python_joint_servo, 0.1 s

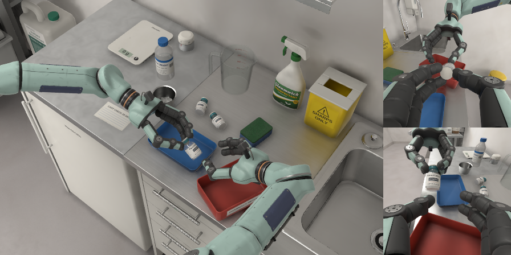R joints 24 54 22 56 -3 89 -36, 755 -184 138, 9 87 -49, 99 -11 -3, 49, tips 0 -36 177, 15 35 178, -15 35 178. L joints 14 57 34 75 15 55 -19, 726 -80 162, 8 -94 -33, -99 -12 12, 14, tips 0 21 176, 15 -18 178, -15 -12 178. Torso joints 504. Camera 150 -604 1202, 47 40 -78, 63 -78 -2
right.servo_j([0.411, 0.947, 0.391, 0.975, -0.044, 1.562, -0.637])
right.gripper.move(0.049)
right.move_thumb(0.000, -0.036, 0.177)
right.move_index(0.015, 0.035, 0.178)
right.move_middle(-0.015, 0.035, 0.178)
left.servo_j([0.240, 0.994, 0.602, 1.306, 0.269, 0.964, -0.332])
left.gripper.move(0.014)
left.move_thumb(0.000, 0.021, 0.176)
left.move_index(0.015, -0.018, 0.178)
left.move_middle(-0.015, -0.012, 0.178)
torso.move(0.504)

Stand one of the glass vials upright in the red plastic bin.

right.servo_j([0.371, 0.917, 0.320, 0.946, -0.039, 1.464, -0.488])
right.move_thumb(0.000, -0.036, 0.176)
right.move_middle(-0.015, 0.034, 0.178)
left.servo_j([0.067, 0.893, 0.463, 1.305, 0.176, 0.909, -0.009])
left.gripper.move(0.000)
left.move_thumb(0.000, 0.011, 0.172)
left.move_index(0.015, -0.011, 0.175)
left.move_middle(-0.015, -0.004, 0.175)
